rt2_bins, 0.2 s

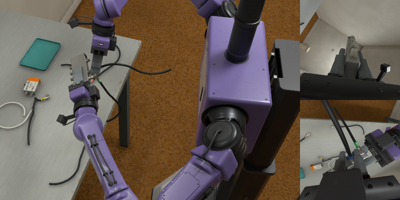R 461 -6 1128, 16 36 -92, -15 93 34, 20. L 506 4 1110, 31 -95 0, 38 12 92, 24. Camera 231 833 2049, 4 -63 -78, -99 -11 4

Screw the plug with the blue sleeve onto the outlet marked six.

0 131 127 134 106 134 133 186 128 128 128 122 150 126 254
